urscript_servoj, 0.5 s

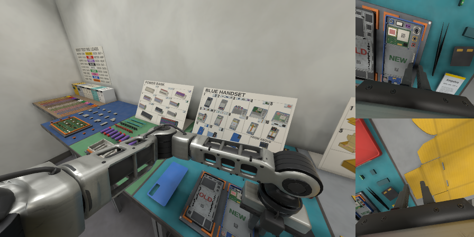R joints 111 60 -112 105 -81 83 -126, 431 -289 84, 0 0 -100, -18 -98 0, 29. L joints 76 5 -83 98 76 -98 91, 351 -59 27, 0 0 -100, -1 -100 0, 13. Torso joints 318. Base. Camera 119 46 421, 77 45 -46, 50 -87 0
servoj([1.9326, 1.0391, -1.9629, 1.8359, -1.4160, 1.4537, -2.2066]) # right
rq_move(188) # right
servoj([1.3210, 0.0788, -1.4437, 1.7112, 1.3328, -1.7132, 1.5944]) # left
rq_move(225) # left
set_torso([0.318])
set_base([0.000, 0.000, 0.0000])

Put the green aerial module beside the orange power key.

servoj([1.8991, 0.9477, -1.9454, 1.7994, -1.4091, 1.4302, -2.1785]) # right
rq_move(222) # right
servoj([1.3512, 0.1502, -1.4008, 1.7072, 1.3685, -1.7390, 1.5334]) # left
